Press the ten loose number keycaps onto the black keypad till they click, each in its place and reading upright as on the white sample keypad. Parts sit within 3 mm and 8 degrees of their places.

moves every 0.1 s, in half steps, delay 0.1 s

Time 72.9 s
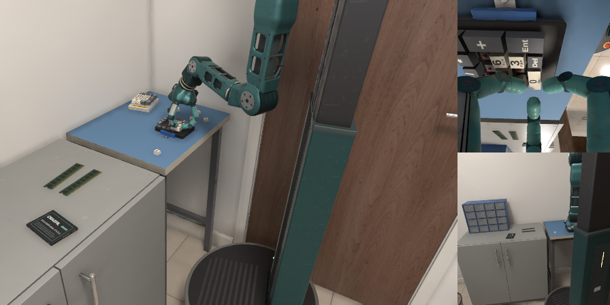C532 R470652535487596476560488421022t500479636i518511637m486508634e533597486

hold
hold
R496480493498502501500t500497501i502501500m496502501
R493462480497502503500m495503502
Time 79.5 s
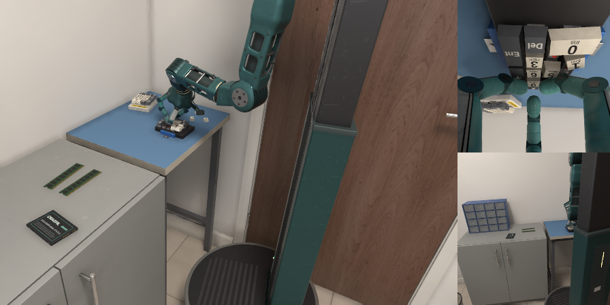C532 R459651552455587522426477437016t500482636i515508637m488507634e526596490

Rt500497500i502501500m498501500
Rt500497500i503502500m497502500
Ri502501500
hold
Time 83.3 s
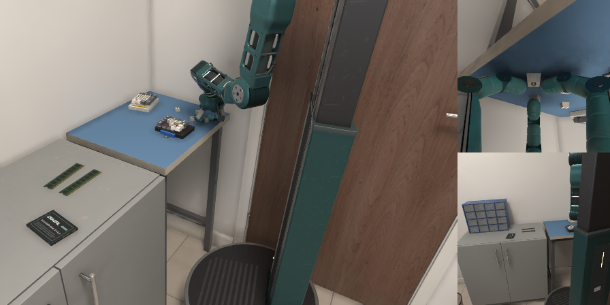C532 R493658574477586544403475498021t500482637i516509637m483510637e527596494

Rt500500499i499499499m501499499
Rt500501498i496498497m503498497
Rt500502498m503498497
hold
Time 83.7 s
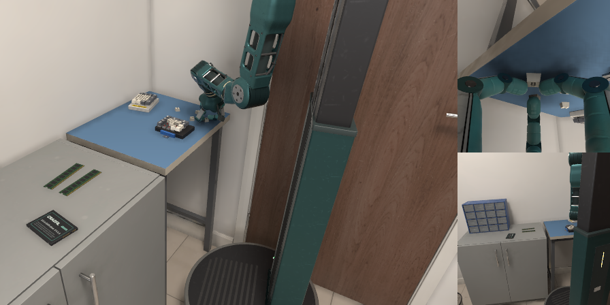C532 R493658574477586544403475498017t500482636i514508636m486508635e527596494

hold
R491478505501506504500
R480458514502512512500
R459448529505526522500
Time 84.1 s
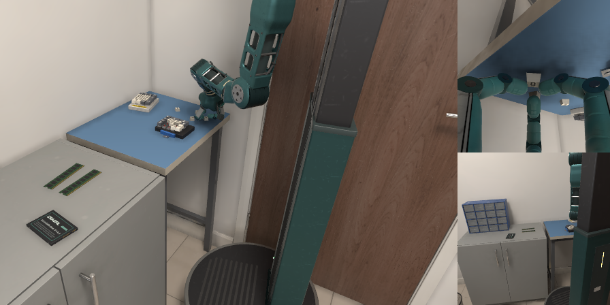C532 R492655574476586546404473500015t500482636i514508636m488507634e527596494

R444450542506540532500
R434452549505548537500
R435456547504554539500
R440462541501556536500
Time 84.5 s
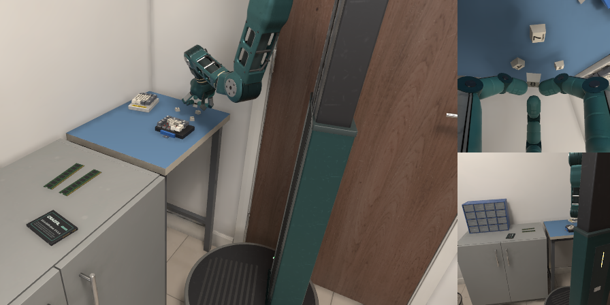C532 R480645583472578557416452525015t500482636i514508636m488507634e522595501

R445468534497558534500
R451472526496558532500
R459476519492560531500
R465484509488560526500
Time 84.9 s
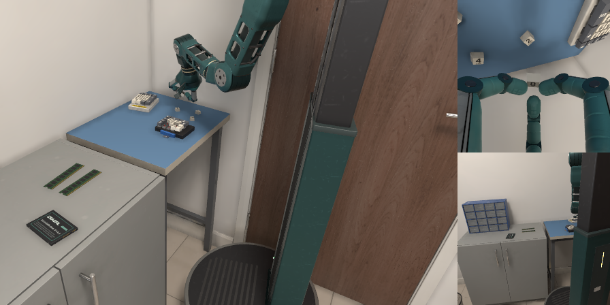C532 R470638590480573566447436555015t500482636i514508636m488507634e514591510

R469490500485562523500
R476498487483562520500
R481502477479562515500
R486508465477562509500t500503498i498498499
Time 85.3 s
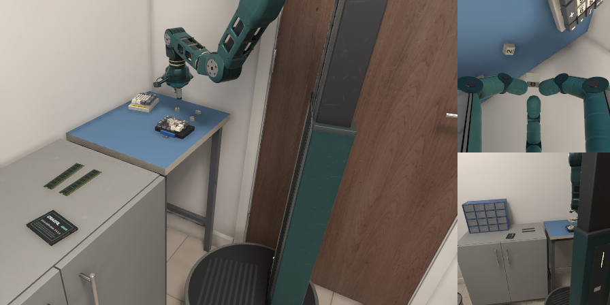C532 R464637588500579561492439579015t500482636i514508636m488507634e506585517

R490512454474562506500
R493516443471562503500
R497516434470560499500i497497498
R499518425468560493500
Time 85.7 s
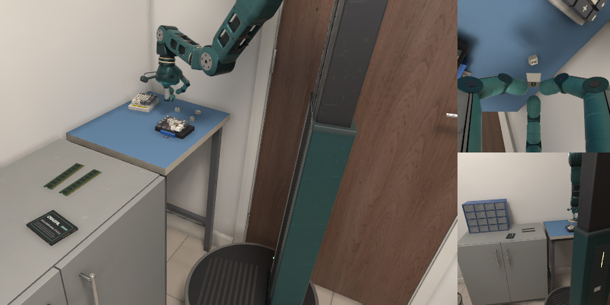C532 R462640576521589540530456585015t500482636i515508636m488507634e501582520

R501518418467558489500
R501516412466556484500
R501512412466554484500
R502512419469548482500
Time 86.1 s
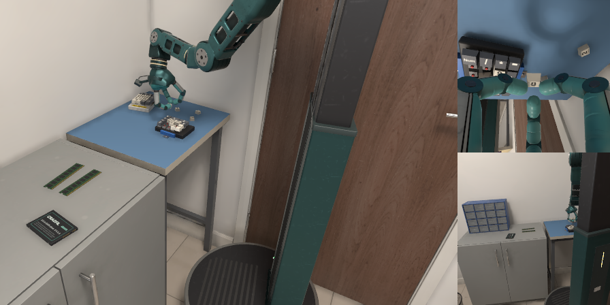C532 R463643560537592510556469577015t500482636i515508636m488507634e498580521

R501514431473538484500i497497498
R500518450481526487500i497497498
R500524469488516492500i497497498
R500518484493508495500i497497498
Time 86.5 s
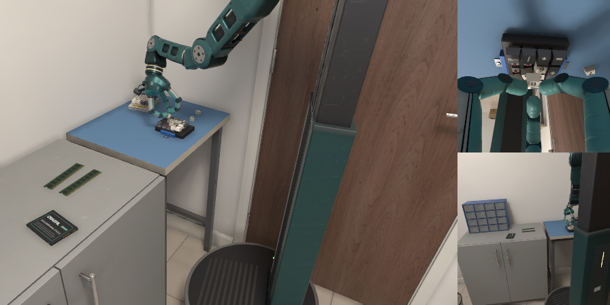C532 R463647546547587483571474566015t500482636i515508637m488507634e495578522

Ri497497498
Ri497497498
Ri497497498
R500500500501500502500i497497497
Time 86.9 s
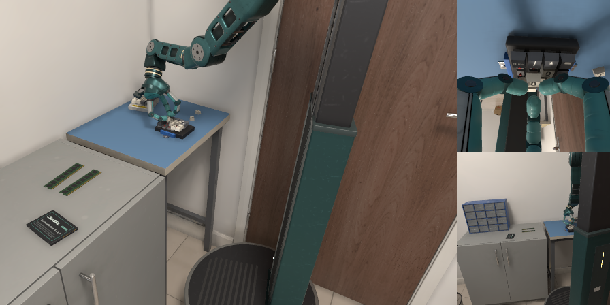C532 R463648545547586482572475565015t500482636i515508637m488507634e495577523

R500504500507496502500i497497497
R502508499511492501500t500502499i497496497
R502510499508492501500i497496498
R502512499i497497498
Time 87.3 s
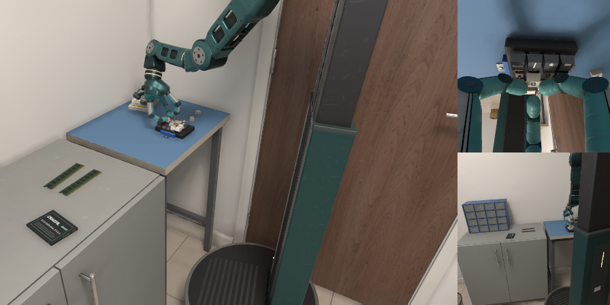C532 R463649545547587488569472566015t500482636i514508636m488507634e496579521

R500512500t500503499i497497498
R500510503t500502499i498497498
Rt500501499i499499499
Rt500500499i501500500
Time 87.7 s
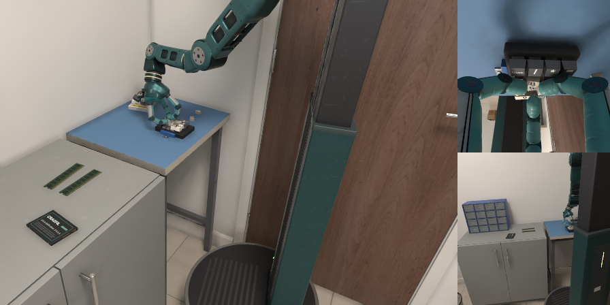C532 R463651545547588489569472567015t500482637i514508636m488507634e495579520

Rt500499499i502501500m499501500
Rt500498500i503502501m498501500
Rm497502500
Rm498501500
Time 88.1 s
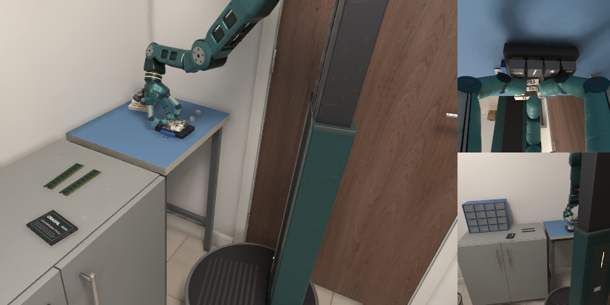C532 R463651546547588489569472567019t500480636i515509635m487508634e495579521

Ri502501501
Ri503501501
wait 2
R503484503503502500500t500498500i505503502m498501500
R508468512508506501500
R519464534521516503500i503501501m497502501
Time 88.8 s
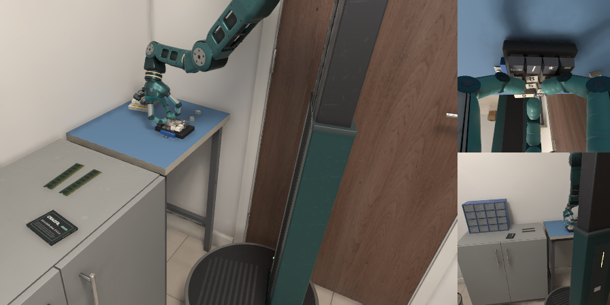C532 R464649546547588490570471566024t500479636i519511637m485509634e496580520

R532474557532526507500i500500499m497502502
R542484572540534510500i499499499
R546492579544538512500m498501502
R546498582546540514500
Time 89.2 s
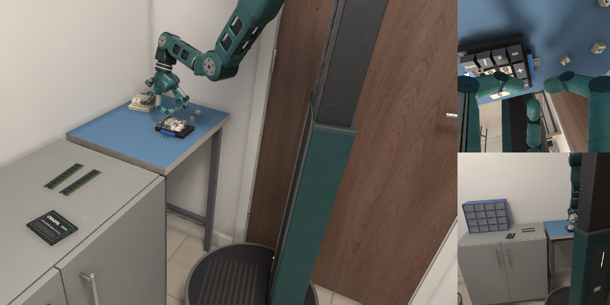C532 R472644561540592504584462538027t500477636i520511636m482510636e507587515

R544504583545540516500
R545510580544538521500
R542514577541536520500
R539518567537532519500
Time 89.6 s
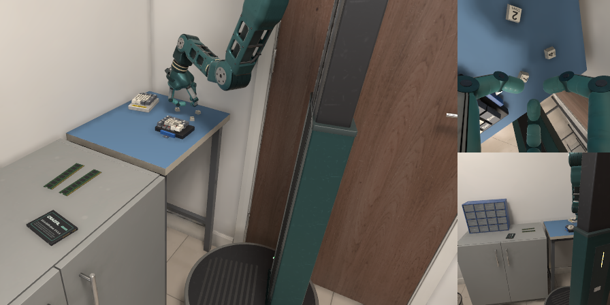C532 R479646576532593520594467505028t500477636i519511636m481511637e514590512

R532522557530526517500
R522528539520518512500
R512528524512512508500
R503520510
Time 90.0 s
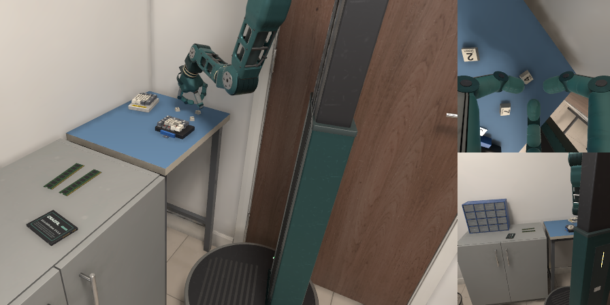C532 R485650587527591532596477484028t500477636i519511636m481511637e520592508

hold
hold
hold
R503512503
R506524508
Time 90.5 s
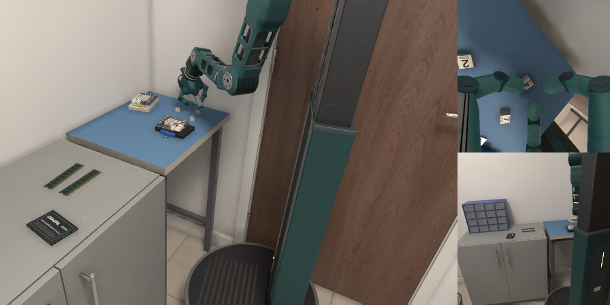C532 R486652587526591533596479482028t500477636i519511636m481511637e520593508

R508528509
R508522509501500502500
R505516506
R504510505
